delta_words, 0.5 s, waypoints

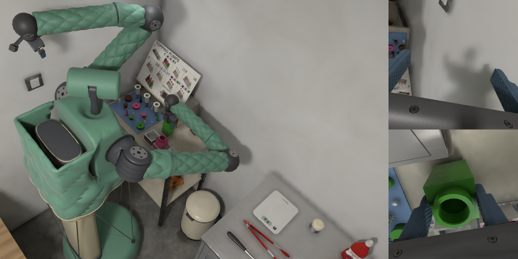R 79 1627 1380, 1 100 0, 73 0 -69, 56. L -549 964 1192, -19 83 53, -68 -50 54, 110. Base. Camera 1713, 11 76 64, 99 -15 0

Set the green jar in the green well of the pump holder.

R left 1 up 22 close 5 L right 0 tipaway 0 B500500500
